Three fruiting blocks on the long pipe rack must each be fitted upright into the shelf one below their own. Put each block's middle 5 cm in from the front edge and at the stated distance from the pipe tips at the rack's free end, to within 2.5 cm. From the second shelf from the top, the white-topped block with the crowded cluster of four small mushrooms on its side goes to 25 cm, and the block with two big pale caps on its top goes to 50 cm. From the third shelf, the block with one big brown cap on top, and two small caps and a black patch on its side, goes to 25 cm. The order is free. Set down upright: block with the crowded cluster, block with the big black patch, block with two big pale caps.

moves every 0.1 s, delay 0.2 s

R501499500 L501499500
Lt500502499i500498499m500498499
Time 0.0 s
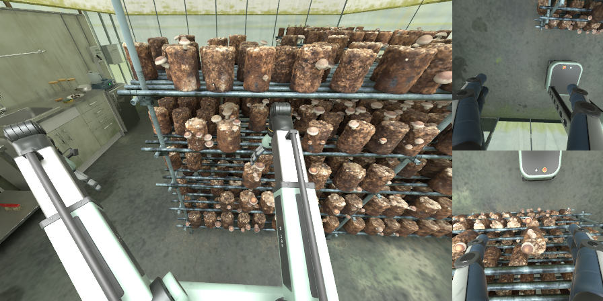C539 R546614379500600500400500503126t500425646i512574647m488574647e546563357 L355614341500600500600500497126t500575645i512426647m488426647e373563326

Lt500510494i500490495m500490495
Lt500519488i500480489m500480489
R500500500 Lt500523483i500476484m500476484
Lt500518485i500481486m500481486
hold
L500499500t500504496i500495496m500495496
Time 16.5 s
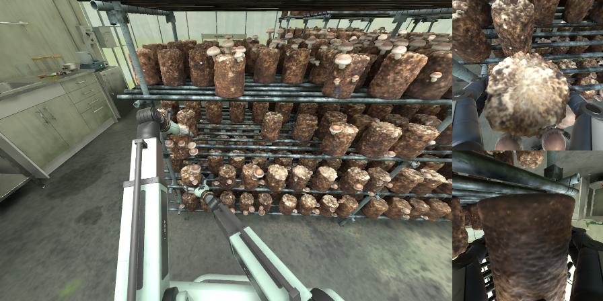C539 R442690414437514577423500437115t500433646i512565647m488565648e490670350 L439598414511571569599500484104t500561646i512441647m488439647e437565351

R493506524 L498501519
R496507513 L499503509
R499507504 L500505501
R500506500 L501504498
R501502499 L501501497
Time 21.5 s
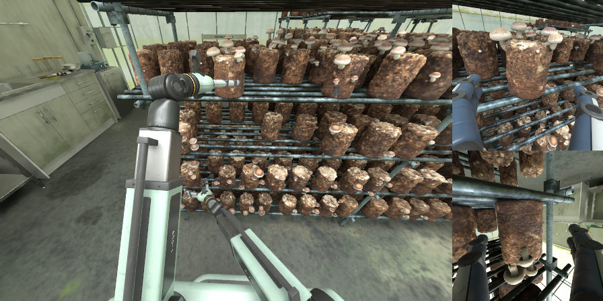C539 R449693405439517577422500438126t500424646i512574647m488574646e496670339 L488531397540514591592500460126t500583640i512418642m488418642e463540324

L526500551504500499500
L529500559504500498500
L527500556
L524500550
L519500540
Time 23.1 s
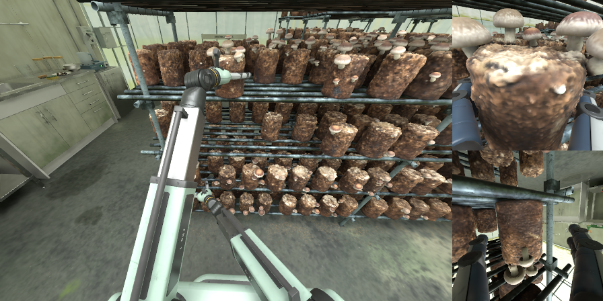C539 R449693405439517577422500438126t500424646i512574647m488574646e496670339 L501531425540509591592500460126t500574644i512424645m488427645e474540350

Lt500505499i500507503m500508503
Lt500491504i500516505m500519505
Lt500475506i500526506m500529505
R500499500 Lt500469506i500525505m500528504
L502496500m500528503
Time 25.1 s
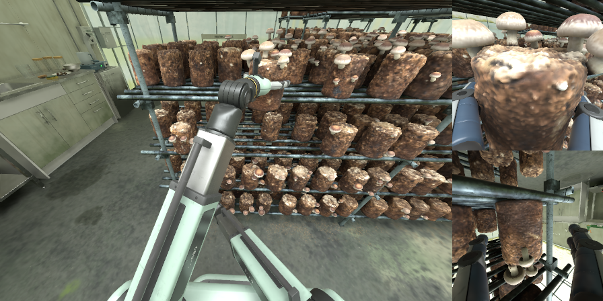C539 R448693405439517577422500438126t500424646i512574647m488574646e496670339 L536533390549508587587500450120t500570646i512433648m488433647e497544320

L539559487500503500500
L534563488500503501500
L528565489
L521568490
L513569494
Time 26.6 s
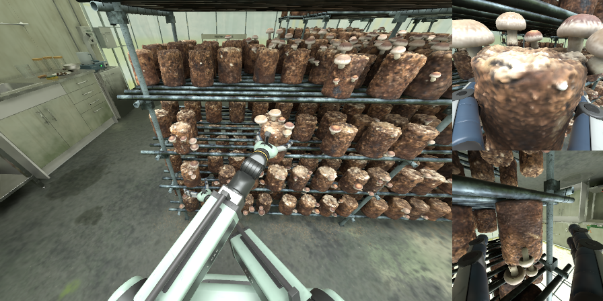C539 R448693405439517577422500438126t500424646i512574647m488574646e496670339 L550589390551508585586500449120t500570646i512433648m488433647e505590318

L487505509500499500500
L473513520500498500500
L458521532499496500500t500472505i500520504m500529504
L449523539500495500500
L444522542500494500500
L440519543500494500500
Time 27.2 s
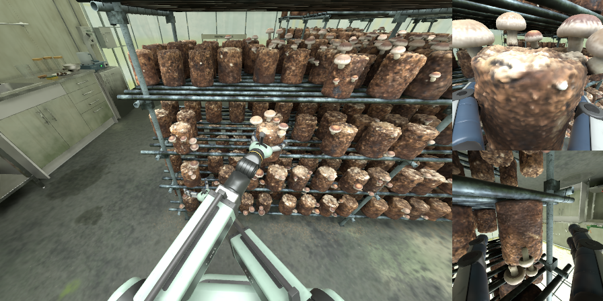C539 R448693405439517577422500438126t500424646i512574647m488574646e496670339 L542594396549509587587500450120t500570646i512433648m488433647e498595323

L438517543500493500500
L437516543500493500500
L438515543500493500500
L440514541500494500500
L447511536500495500500
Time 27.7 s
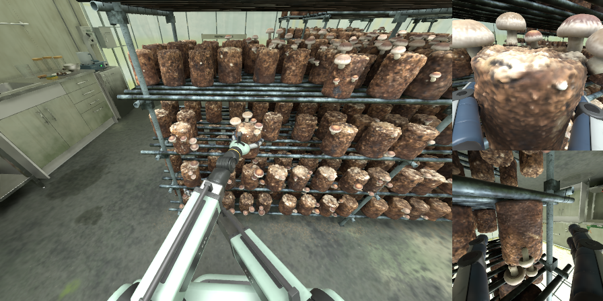C539 R448693405439517577422500438126t500424646i512574647m488574646e496670339 L520602412542509590591500457120t500570646i512433648m488433647e484601335

L455510529500496500500
L470509519
L483509510
L493509503
L498507500
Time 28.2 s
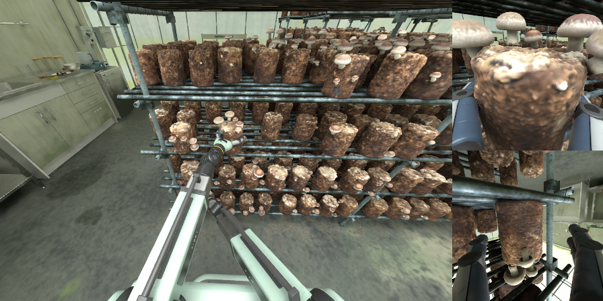C539 R448693405439517577422500438126t500424646i512574647m488574646e496670339 L502608424537508592593500463120t500570646i512433648m488433647e475605343

hold
hold
L500499499
Li500519504
hold
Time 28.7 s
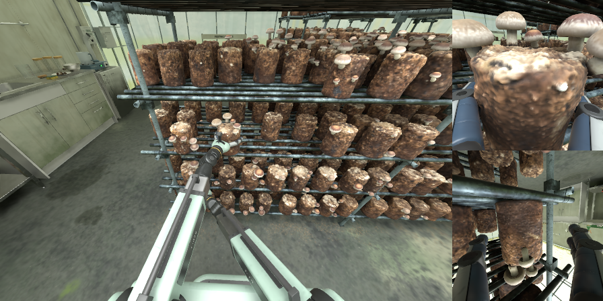C539 R448693405439517577422500438126t500424646i512574647m488574646e496670339 L501610425537508593593500463120t500570646i512433648m488433647e474607343

hold
L501501500t500480505i500514503m500522504
Lt500493502i500505501m500507502
L500501500t500501500i500499500m500499500
L500501499t500503500i500497500m500497500
Lt500504500i500496500m500496501
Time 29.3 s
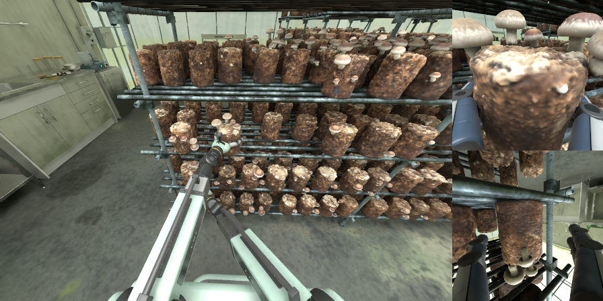C539 R448693405439517577422500438126t500424646i512574647m488574646e496670339 L501611425537508593593500463125t500572645i512430647m488431646e474607344

L499500497t500511495i500487494m500487495
L497499492t500511494i500486493m500486494
L494498486500500501500i500490495m500490495
L490495477500502501500t500502499i500498499m500497498
L485494471499504501500t500499501m500501500
L479494470497510502500i500502501m500502501
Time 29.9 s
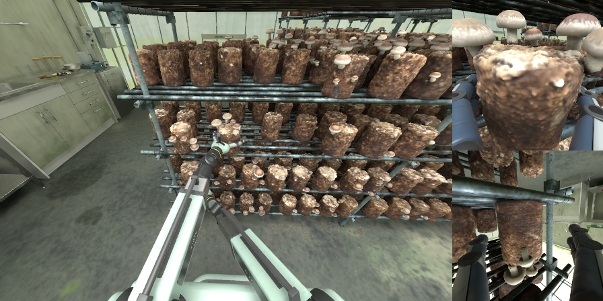C539 R448693405439517577422500438126t500424646i512574647m488574646e496670339 L500611422537509593593500463126t500585639i512416641m488416641e473607340

L474494473495516502500
L474493475497521501500
L476492474500524500500
L478492471502525499500
L479494468503525498500
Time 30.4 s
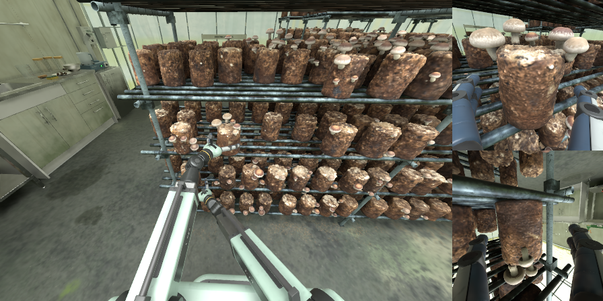C539 R448693405439517577422500438126t500424646i512574647m488574646e496670339 L492609412551513585586500448126t500584640i512417642m488418642e459604335

L481496470502524498500
L483498474502521498500
L489499482501515499500
L494499490501509499500
hold
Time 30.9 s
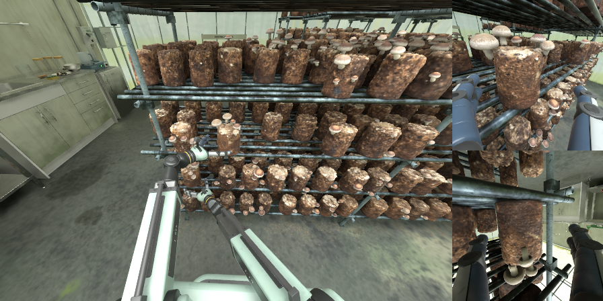C539 R448693405439517577422500438126t500424646i512574647m488574646e496670339 L485608400575510566566500425126t500584641i512417642m488418642e443604336

hold
hold
L500500500
hold
hold
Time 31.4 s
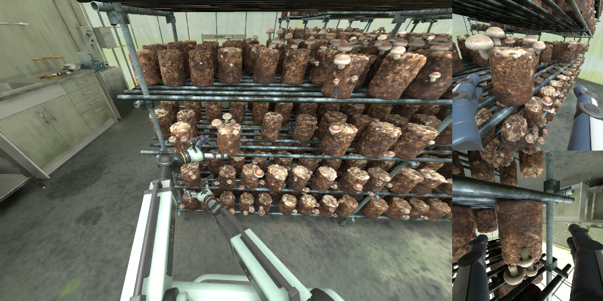C539 R448693405439517577422500438126t500424646i512574647m488574646e496670339 L485608398578509562562500422126t500584641i512417642m488418642e442605336

hold
hold
hold
hold
hold
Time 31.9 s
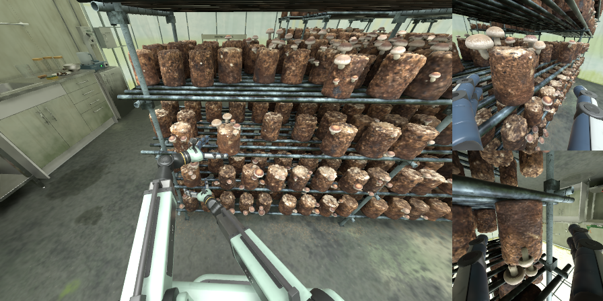C539 R448693405439517577422500438126t500424646i512574647m488574646e496670339 L484608398578509562562500422126t500584641i512417642m488418642e442605336

hold
hold
hold
hold
hold
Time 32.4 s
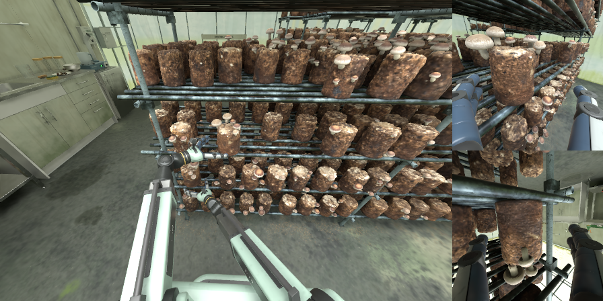C539 R448693405439517577422500438126t500424646i512574647m488574646e496670339 L484608398578509562562500422126t500584641i512417642m488418642e442605336

done
